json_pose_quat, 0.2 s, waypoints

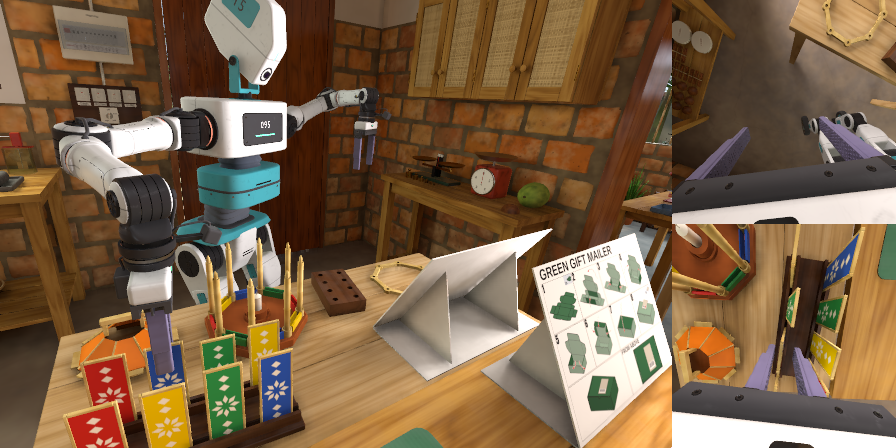R 427 -630 143, -1 0 -100, 77 -64 0, 34. L 350 375 300, 0 0 -100, 0 -100 0, 128. Base. Camera 837 -899 538, -39 85 -35, 90 44 6
{"right": {"position": [0.427, -0.630, 0.143], "rotation": [0.002, -0.905, -0.426, 0.002], "gripper": 0.034}, "left": {"position": [0.350, 0.375, 0.300], "rotation": [0.000, 1.000, 0.000, 0.000], "gripper": 0.128}, "base": [0.000, 0.000, 0.000]}

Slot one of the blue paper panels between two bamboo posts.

{"right": {"position": [0.427, -0.630, 0.111], "rotation": [0.001, -0.905, -0.426, 0.001]}}
